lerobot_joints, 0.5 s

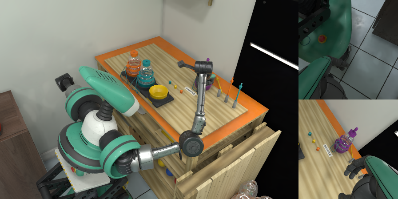R joints 122 28 -33 80 71 -114 12, 593 -165 1086, 1 1 -100, 86 50 1, 40, tips 15 20 125, 24 74 126, 6 74 125, -10 40 66, -22 39 59. L joints 6 86 -62 132 22 -54 -41, 144 356 432, 14 63 -77, 42 66 62, 96, tips 15 10 123, 24 -104 125, 6 -104 125, -10 -40 66, -21 -39 59. Torso joints 55. Base. Camera -162 -789 1848, 44 61 -66, 82 -57 2
{"right_j1.pos": 122.3, "right_j2.pos": 28.1, "right_j3.pos": -33.4, "right_j4.pos": 79.7, "right_j5.pos": 70.8, "right_j6.pos": -114.3, "right_j7.pos": 12.3, "right_grip.pos": 41, "right_thumb_x.pos": 14.8, "right_thumb_y.pos": 19.6, "right_thumb_z.pos": 124.7, "right_index_x.pos": 23.7, "right_index_y.pos": 74.1, "right_index_z.pos": 125.6, "right_middle_x.pos": 6.3, "right_middle_y.pos": 74.2, "right_middle_z.pos": 125.4, "right_ring_x.pos": -9.6, "right_ring_y.pos": 40.3, "right_ring_z.pos": 65.7, "right_little_x.pos": -21.5, "right_little_y.pos": 39.2, "right_little_z.pos": 59.5, "left_j1.pos": 6.1, "left_j2.pos": 86.4, "left_j3.pos": -61.8, "left_j4.pos": 132.4, "left_j5.pos": 21.9, "left_j6.pos": -54.2, "left_j7.pos": -41.2, "left_grip.pos": 100, "left_thumb_x.pos": 14.9, "left_thumb_y.pos": 10.3, "left_thumb_z.pos": 123.4, "left_index_x.pos": 23.9, "left_index_y.pos": -104.1, "left_index_z.pos": 124.9, "left_middle_x.pos": 6.0, "left_middle_y.pos": -104.4, "left_middle_z.pos": 125.0, "left_ring_x.pos": -9.8, "left_ring_y.pos": -40.3, "left_ring_z.pos": 65.8, "left_little_x.pos": -21.0, "left_little_y.pos": -39.2, "left_little_z.pos": 59.1, "t1.pos": 54.7, "forward.pos": 0.0, "left.pos": 0.0, "turn_left.pos": 0.0}

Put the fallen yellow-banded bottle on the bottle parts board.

{"right_j1.pos": 122.2, "right_j2.pos": 28.0, "right_j3.pos": -33.5, "right_j4.pos": 79.6, "right_j5.pos": 70.8, "right_j6.pos": -114.3, "right_j7.pos": 12.2, "right_grip.pos": 41, "right_thumb_x.pos": 14.9, "right_thumb_y.pos": 19.5, "right_thumb_z.pos": 125.0, "right_index_x.pos": 23.7, "right_index_y.pos": 74.2, "right_index_z.pos": 125.6, "right_middle_x.pos": 6.2, "right_middle_y.pos": 74.2, "right_middle_z.pos": 125.8, "right_ring_x.pos": -9.7, "right_ring_y.pos": 39.5, "right_ring_z.pos": 65.0, "right_little_x.pos": -21.5, "right_little_y.pos": 39.4, "right_little_z.pos": 59.8, "left_j1.pos": 9.9, "left_j2.pos": 82.7, "left_j3.pos": -58.5, "left_j4.pos": 128.5, "left_j5.pos": 36.2, "left_j6.pos": -50.9, "left_j7.pos": -45.0, "left_grip.pos": 100, "left_thumb_x.pos": 15.1, "left_thumb_y.pos": 10.5, "left_thumb_z.pos": 123.2, "left_index_x.pos": 23.8, "left_index_y.pos": -104.2, "left_index_z.pos": 124.3, "left_middle_x.pos": 6.0, "left_middle_y.pos": -104.5, "left_middle_z.pos": 125.0, "left_ring_x.pos": -9.9, "left_ring_y.pos": -40.5, "left_ring_z.pos": 65.9, "left_little_x.pos": -21.3, "left_little_y.pos": -39.3, "left_little_z.pos": 58.3, "t1.pos": 54.6, "forward.pos": 0.0, "left.pos": 0.0, "turn_left.pos": 0.0}
